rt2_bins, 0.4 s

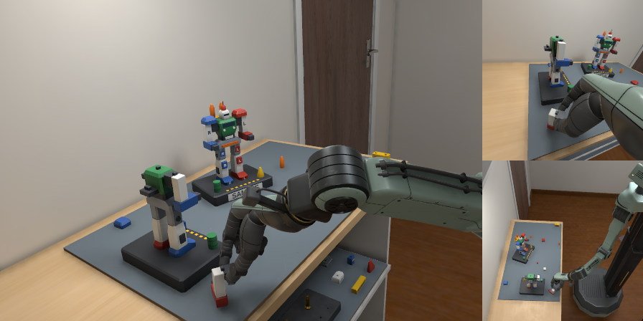R 520 330 77, 31 36 -88, 82 -57 5, 9, tips 19 35 149, 21 73 151, 8 53 89, -13 48 79. Base. Camera 137 724 476, 61 -71 -36, -78 -62 -8

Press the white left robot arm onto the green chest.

0 128 128 127 128 128 128 255 130 142 123 130 114 122 128 128 123 128 128 125 128 128 128
